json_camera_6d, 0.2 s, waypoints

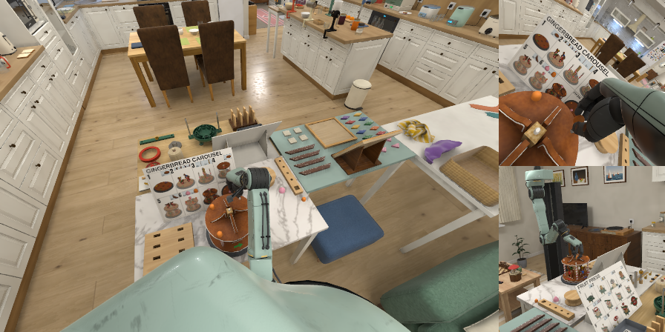R -57 114 846, -1 64 77, -52 -66 55, 13, tips 20 40 149, 31 72 149, 9 73 149, -14 51 68. Base. Head 54 50. Camera 939, 0 -64 -77
{"arm": {"position": [-0.057, 0.114, 0.846], "rotation": [-0.857, 0.391, -0.336, -0.515, -0.661, 0.545], "gripper": 0.013, "thumb": [0.020, 0.040, 0.149], "index": [0.031, 0.072, 0.149], "middle": [0.009, 0.073, 0.149], "ring": [-0.014, 0.051, 0.068]}, "base": [0.000, 0.000, 0.000], "head": [0.938, 0.873]}

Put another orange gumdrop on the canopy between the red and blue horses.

{"arm": {"position": [-0.044, 0.125, 0.856], "rotation": [-0.857, 0.394, -0.331, -0.515, -0.657, 0.551], "gripper": 0.000, "thumb": [0.021, 0.049, 0.146], "index": [0.030, 0.067, 0.148], "middle": [0.008, 0.068, 0.148], "ring": [-0.014, 0.051, 0.068]}, "base": [0.000, 0.000, 0.000], "head": [0.938, 0.873]}
